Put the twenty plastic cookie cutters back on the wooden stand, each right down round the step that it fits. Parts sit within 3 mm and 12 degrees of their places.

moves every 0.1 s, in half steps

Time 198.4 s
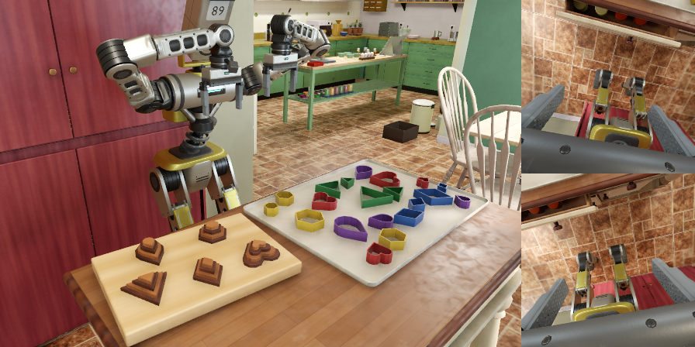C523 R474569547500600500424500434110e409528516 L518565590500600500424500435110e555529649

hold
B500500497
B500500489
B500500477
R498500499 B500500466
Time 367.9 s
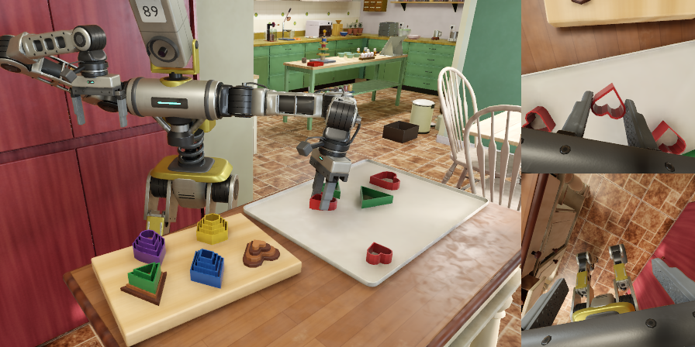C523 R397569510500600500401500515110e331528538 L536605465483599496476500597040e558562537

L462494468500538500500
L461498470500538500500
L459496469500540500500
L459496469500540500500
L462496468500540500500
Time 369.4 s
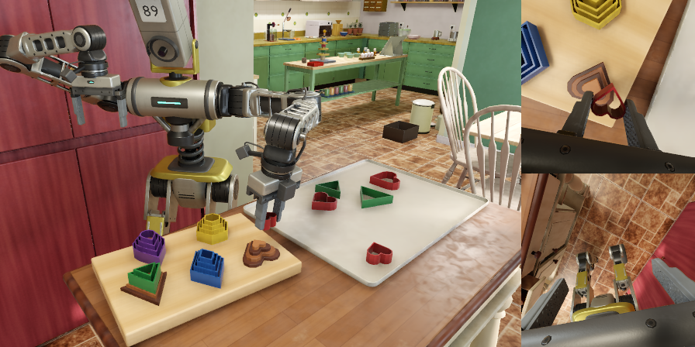C523 R396569510500600500401500515110e331528538 L505604440489598513575500566040e528556502

L476514480498524499500
L484514488498516499500
L492514494500510500500
L497508496
hold
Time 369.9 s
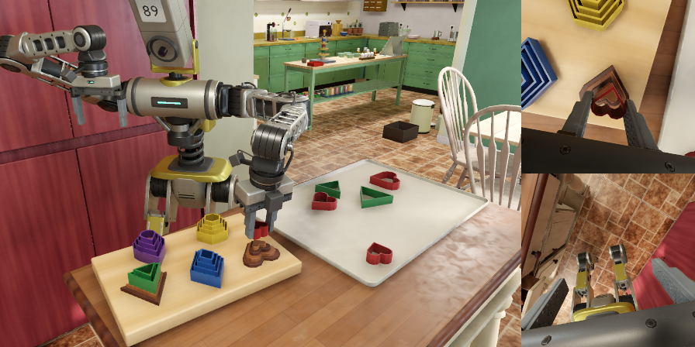C523 R397569510500600500401500515110e331528538 L501607436491599515584500555040e522557499

hold
L500500500
L500502500
L500516500
L500528500
L500528500501500503500
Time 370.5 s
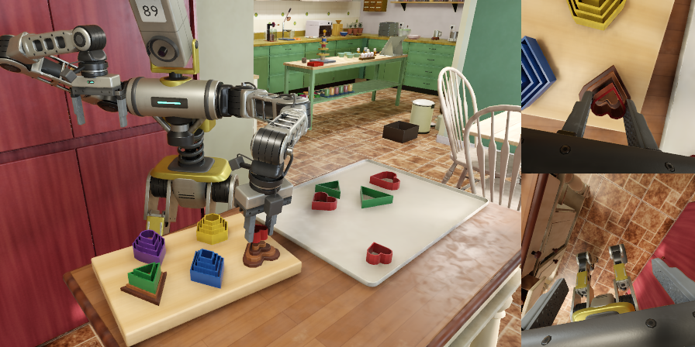C523 R396569510500600500401500515110e331528538 L501610436491599514584500555040e523559499

L500518500
L500512500500500500500
L500512500e501498503
L500510500
L500504500500500500510
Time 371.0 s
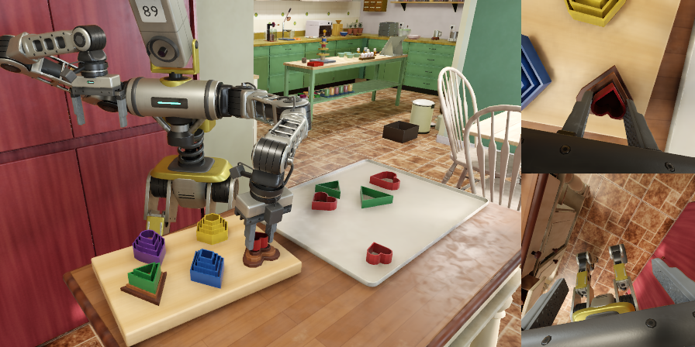C523 R396569510500600500401500515110e331528538 L501614436490598515584500555040e523560499

L500502500500500500507
hold
hold
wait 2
L500492500
L500480500
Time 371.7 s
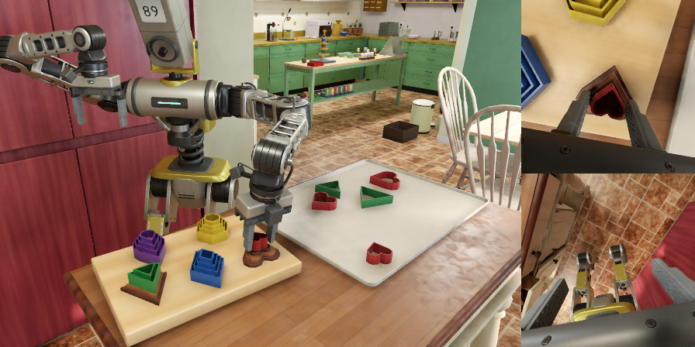C523 R397569510500600500401500515110e331528538 L501614436490598515584500555047e523560499

L502460501
L511448501498498499500
L547456505495496497500
L584476510490492493517
L607500512487490489500e562492541
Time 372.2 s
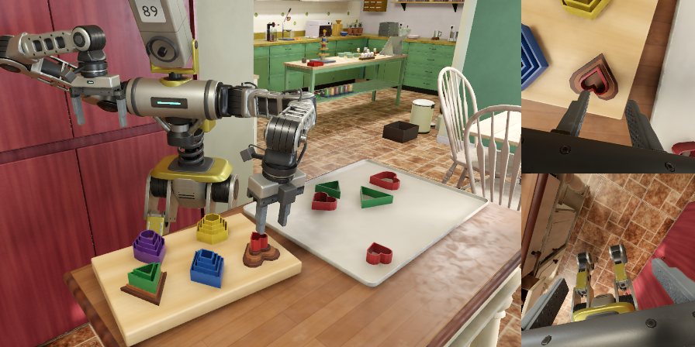C523 R396569510500600500401500515110e331528538 L510604437492599511582500558061e528556502

L614514513487488489500
L614522513487488489500
L614526513486488489500
L615526511486490489500
L615526511487490489500
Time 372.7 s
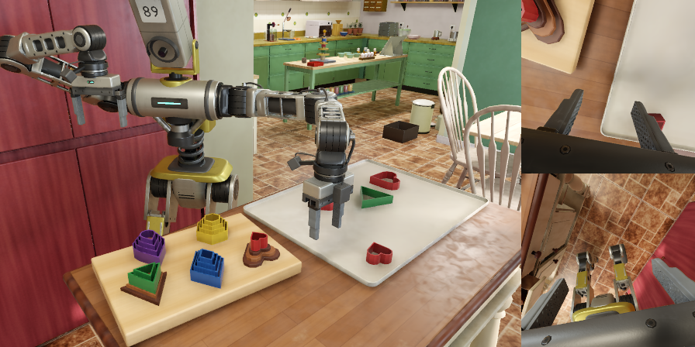C523 R397569510500600500401500515110e331528538 L537609441501600499576500565064e543558514

L612526512487488489500
L603528512488488488500e526508528
L587526509492492489500e516504523
L566524505493494492500
L542522505495496496500
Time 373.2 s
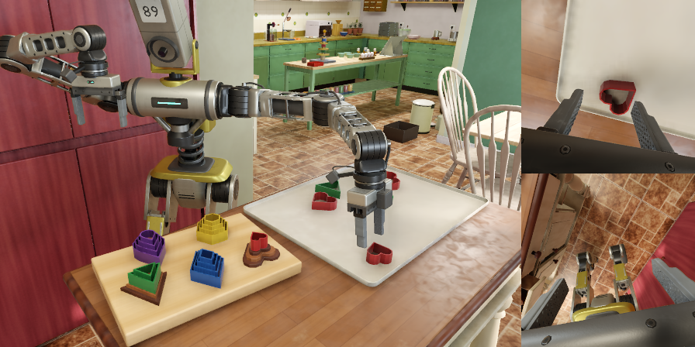C523 R396569510500600500401500515110e331528538 L565616443511599489569500572064e549561521

L521516502497498496500
L507508499
hold
hold
hold
L499510502
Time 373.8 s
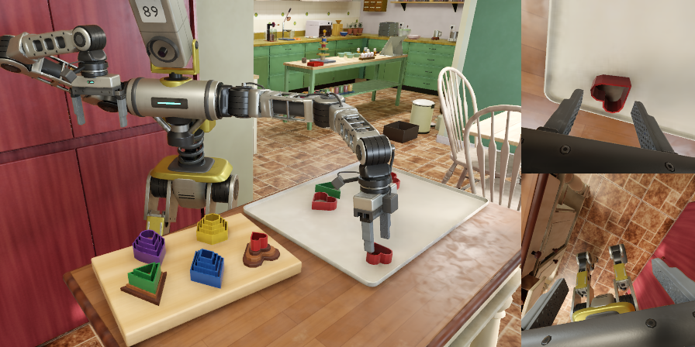C523 R397569510500600500401500515110e331528538 L568618444513598488569500573064e549562521

L499520502499498502500
L499530502
L500534500
L500530500
L500520500
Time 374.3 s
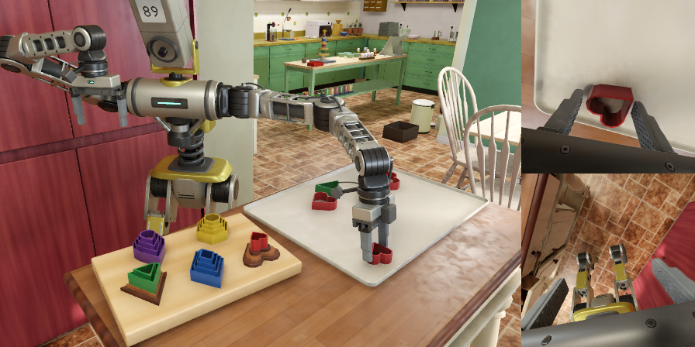C523 R397569510500600500401500515110e331528538 L568625444512599488568501573064e549564521

L500510500
hold
hold
L500500500500500500484
hold
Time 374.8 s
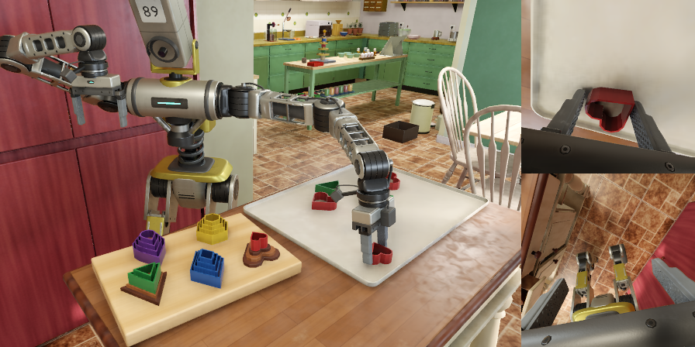C523 R396569510500600500401500515110e331528538 L568627444512599488568501573051e549564521

hold
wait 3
L500488500
L500474500
L496450498
L487432498500498500500
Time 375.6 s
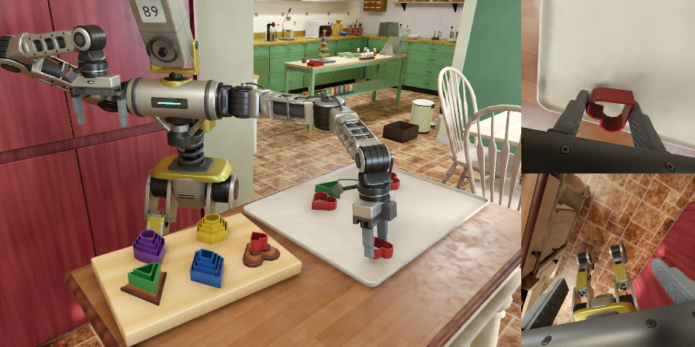C523 R397569510500600500401500515110e331528538 L568621444512598488568501573051e549563522

L453432495500490500500
L418444491501482498500e491474491
L395456487501480498500e484474479
L389464486502478501500e476476475
L391470487501478503500
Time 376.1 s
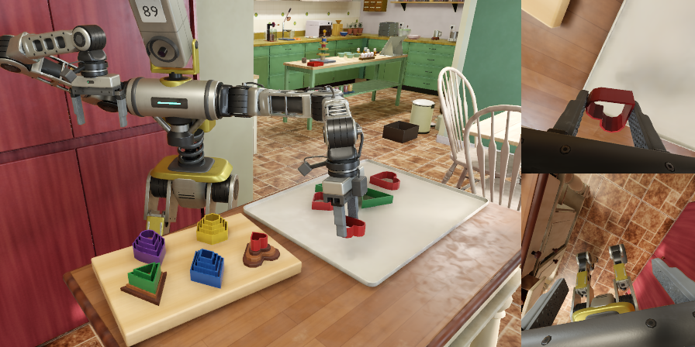C523 R396569510500600500401500515110e331528538 L547607441515598490557500582051e546557519

L391472487500478500500
L388470488500476500500
L388470488500476500500
L389474486500478500500
L391482487500478500500
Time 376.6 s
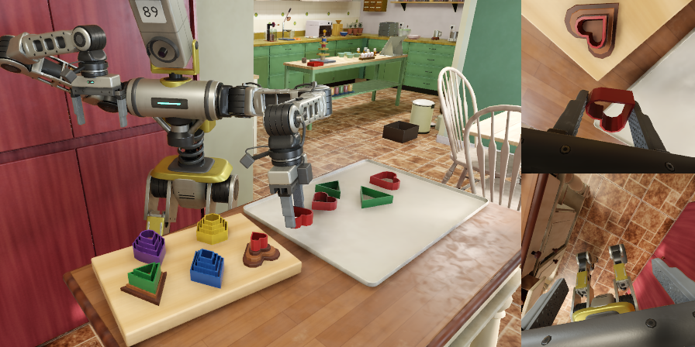C523 R397569510500600500401500515110e331528538 L518599438517598493538500592051e536552508

L401496488501480503500e445486462
L419510492501482503500
L450518493500488500500
L475522497
L492514498
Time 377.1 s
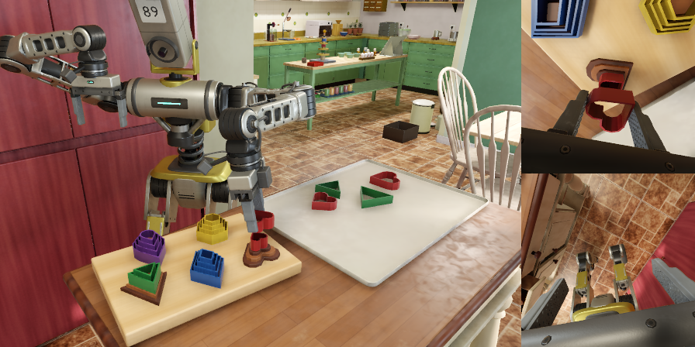C523 R396569510500600500401500515110e331528538 L500602436517598496526500597051e525552501

hold
hold
L500516500499498502500
L500532500
L502538501
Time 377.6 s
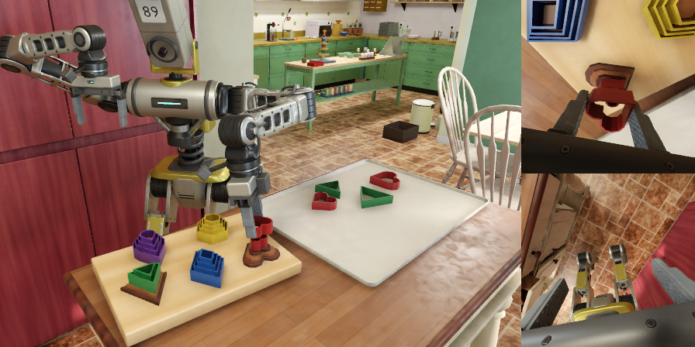C523 R396569510500600500401500515110e331528538 L499606436516599496525500597051e526553501

L502534501
L500532500
L500530500
L500526500
L500522500
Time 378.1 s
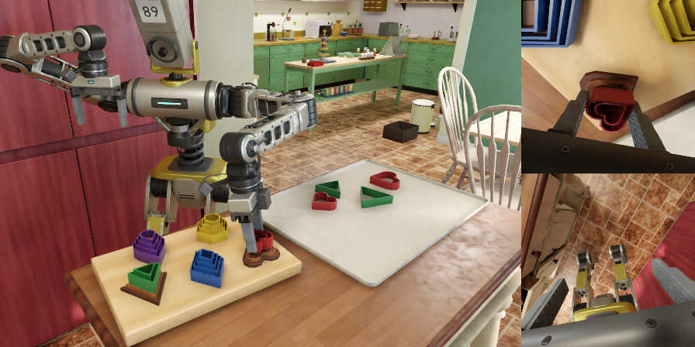C523 R396569510500600500401500515110e331528538 L499614436516599495525500597051e527557501

L500514500
L500508500500500500510
L500502500500500500507
hold
L500500500
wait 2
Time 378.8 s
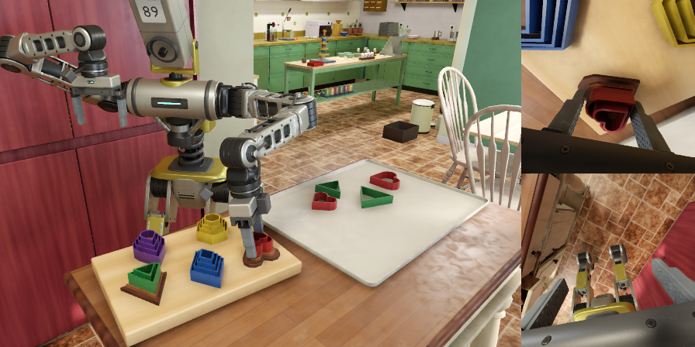C523 R396569510500600500401500515110e331528538 L499616436516599495525500597058e527558501

L500490500
L500474500
L501450503500498500500e500474504
L505438509499494502500e505470507
L518452527500482504500e524478518
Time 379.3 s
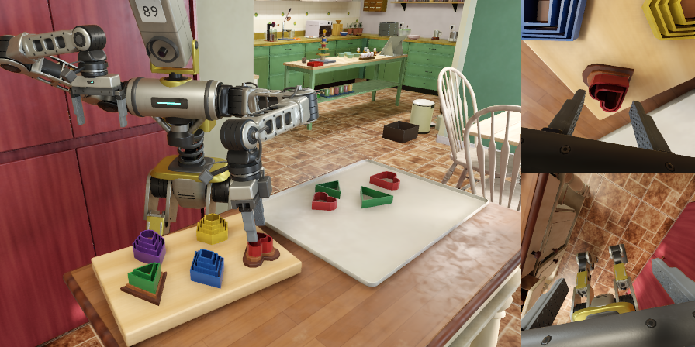C523 R396569510500600500401500515110e331528538 L500605437516599495522501598058e527554502

L535476548501470507522
L543494558501462507500
L544502561503460508500
L542506560500460509500
L542508560500460509500
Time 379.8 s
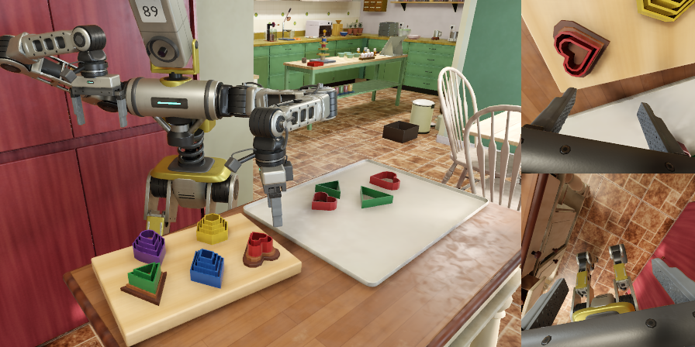C523 R396569510500600500401500515110e331528538 L511605453509600500487501599080e541555513

L541510562500462509500
L542510560500462509500
L542510560498462508500
L542508560497460507500
L542508560497460507500
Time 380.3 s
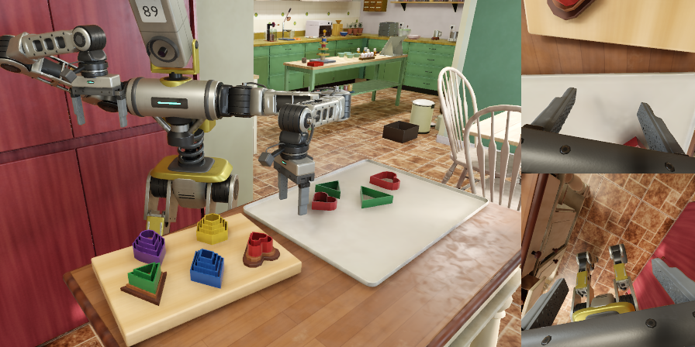C523 R397569510500600500401500515110e331528538 L522607469501600499452501588080e554560531

L542510560497462507500
L542510560497462507500
L542510560497462507500
L542510560495462506500
L542510560495462506500
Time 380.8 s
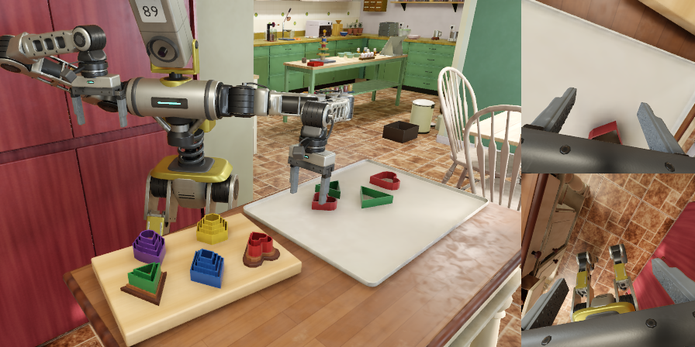C523 R396569510500600500401500515110e331528538 L533610485496600494425501566080e562566552

L542508560495460506500e506536588
L542510560493460505500
L540514559494462504500
L541518558494464504500
L537522551494466504500
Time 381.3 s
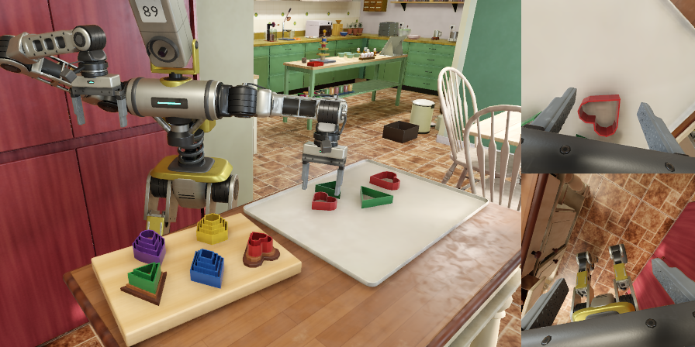C523 R396569510500600500401500515110e331528538 L544613501495599486406500535080e561575576

L530526543495472502500e483526563
L519524529497482501500
L513520515500490500500
L505512507500496500500
L501506503
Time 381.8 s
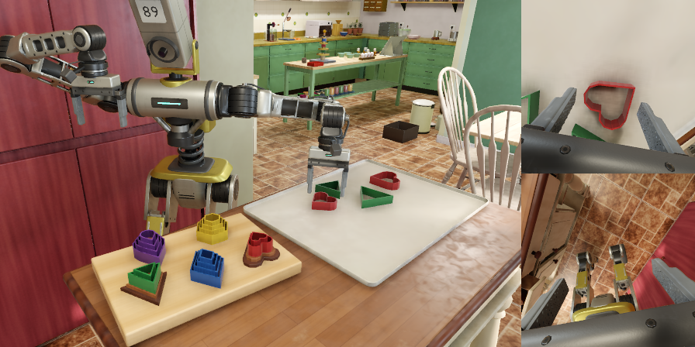C523 R397569510500600500401500515110e331528538 L548618507496598483403500523080e559579586

hold
hold
L501508498
L501520498
L501530498
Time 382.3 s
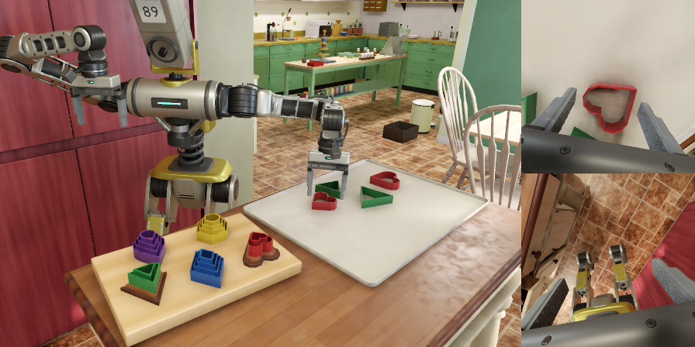C523 R397569510500600500401500515110e331528538 L548621506496598483403500524080e558579586

L498534499
L500528500
L500520500
L500510500
L500504500
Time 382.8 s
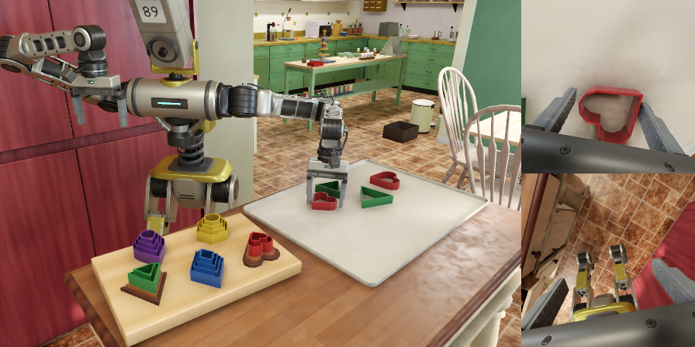C523 R397569510500600500401500515110e331528538 L548627506496598483403500524080e558578587

hold
L500500500500500500484
hold
hold
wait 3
L500490500
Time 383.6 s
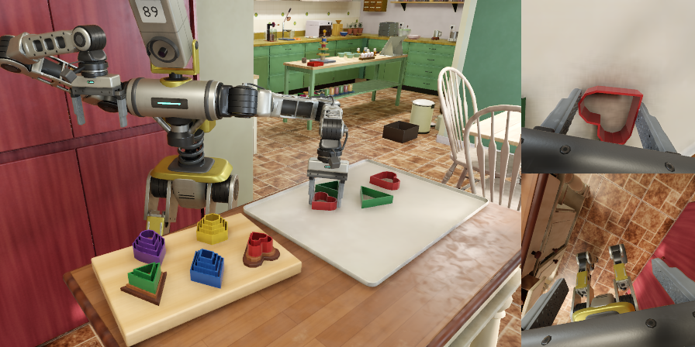C523 R396569510500600500401500515110e331528538 L548627506496598483403500524068e558578587

L500478500e499506497
L498458499500502500500e501506489
L493442492500506500500
L480436473500518500500
L467442453500530500500
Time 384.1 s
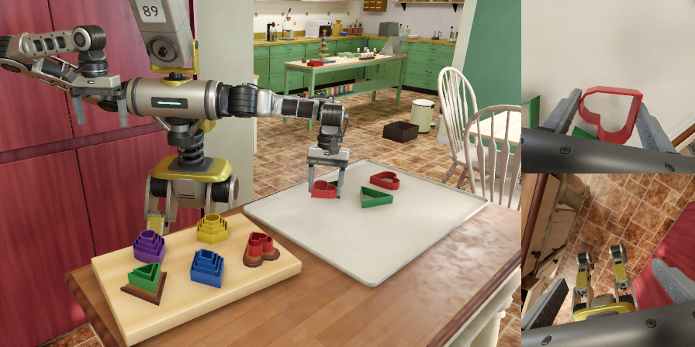C523 R396569510500600500401500515110e331528538 L546615504495598483404500529068e560577583

L460456441502536501500
L456470439500540500500
L454478438500540500500
L456484439500540500500
L457486437500540500500
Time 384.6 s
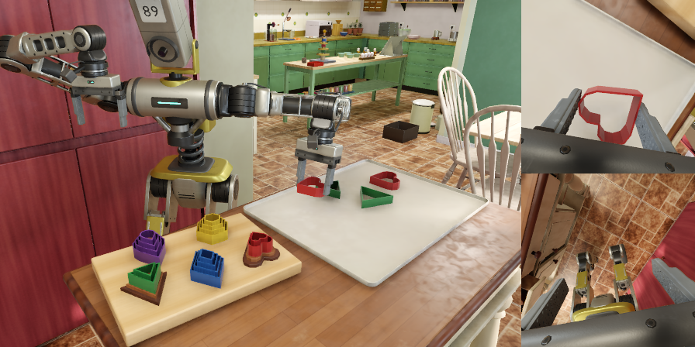C523 R396569510500600500401500515110e331528538 L535607488489599487421500561068e563570562

L456488439498540499500
L456488439497540501500
L456488439499540502500
L456488439500538500500
L456488439500538500500
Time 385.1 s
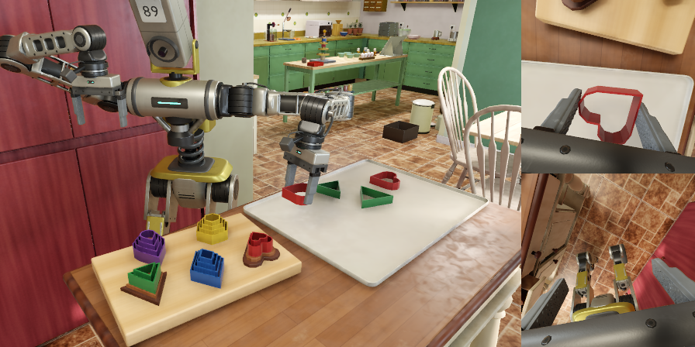C523 R397569510500600499401500515110e331528538 L523604471485599491448500586068e559563541

L456488439500540500500e470472430
L457488437498540499500e463468429
L457486437498540499500
L456486439500540500500
L456488439500540500500
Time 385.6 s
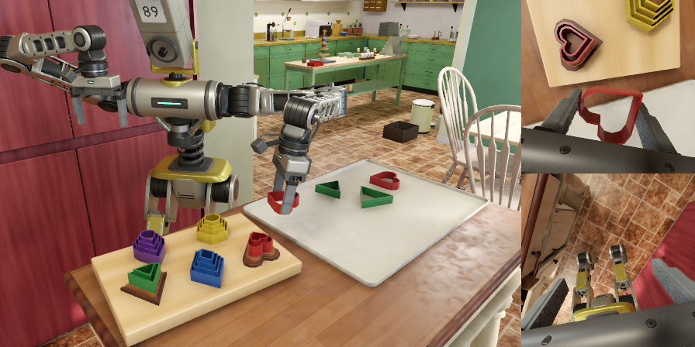C523 R396569510500600500401500515110e331528538 L512600455483599498483499599068e549556522

L456490439497538501500
L457494442497538501500
L459498442500538500500
L464506449500532500500
L473510460498526499500
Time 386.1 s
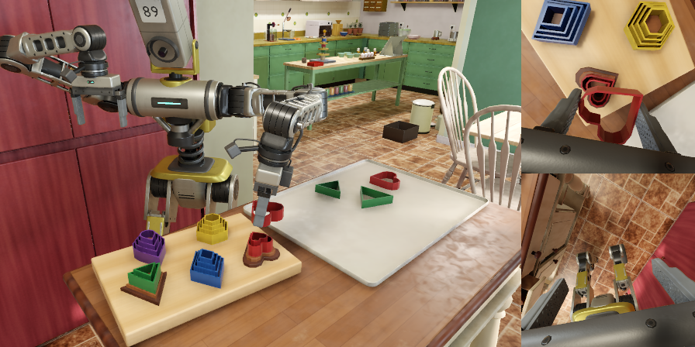C523 R396569510500600500401500515110e331528538 L501599439482598504517499598068e532554506

L484514474498516499500
L491514487498508499500
L496510494500504500500
hold
hold
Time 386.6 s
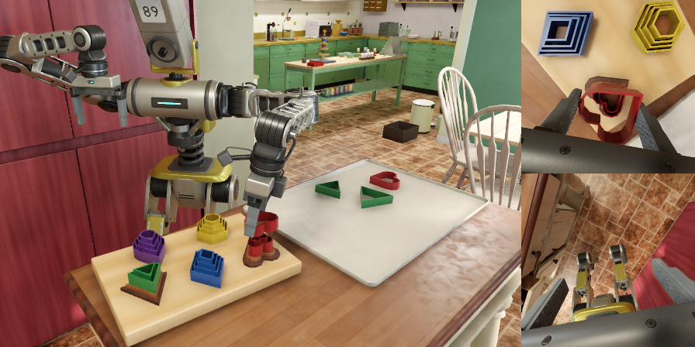C523 R397569510500600500401500515110e331528538 L498602436483598505526500597068e527555502

hold
hold
hold
L500518500
L500536500e506510505
L500544500e506510505
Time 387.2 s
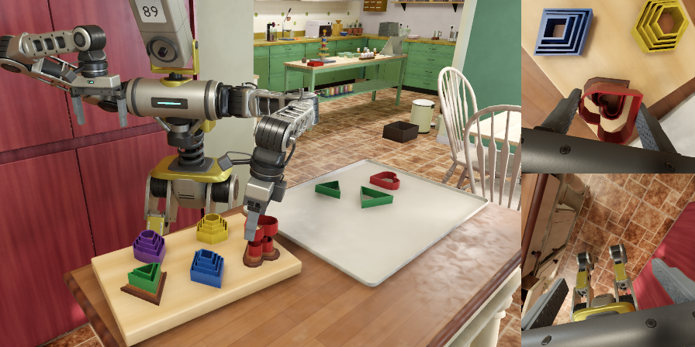C523 R396569510500600500401500515110e331528538 L498604436483598505526500597068e528556502

L500542500499500502500
L500542500
L500540500
L500532500
L500522500
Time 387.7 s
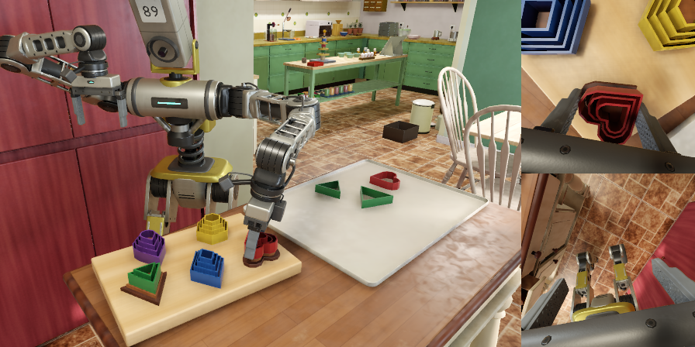C523 R397569510500600500401500515110e331528538 L498616436482598504526500597068e529560502

L500512500
L500506500500500500510
L500504500500500500507
hold
hold
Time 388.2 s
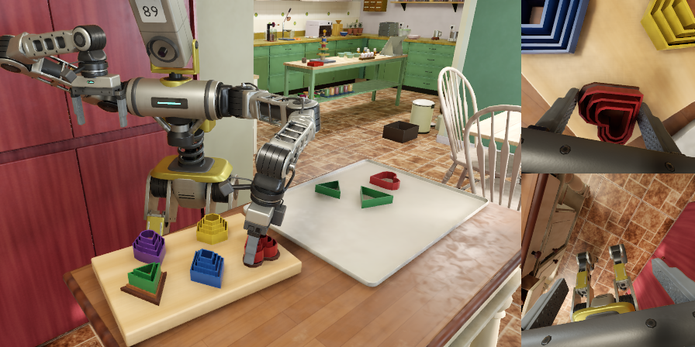C523 R396569510500600500401500515110e331528538 L498618436482598504526500597075e529561502

hold
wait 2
L500490500
L500478500
L500458500
L505444504
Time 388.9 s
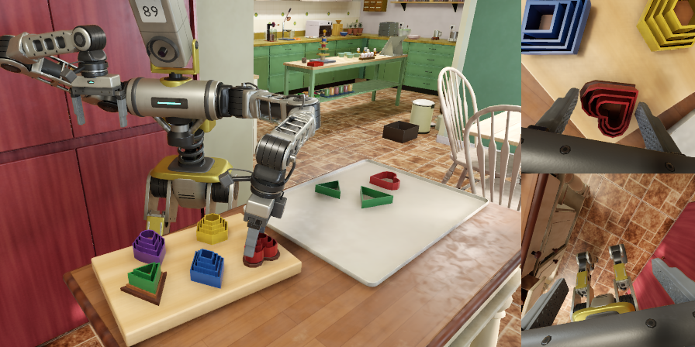C523 R397569510500600500401500515110e331528538 L498612436482598504526500597075e529559502

L524442525500494500500
L549452550500488500522e561478549
L568472571500482500500e580488570
L577492580500480500500
L581506581501480498500
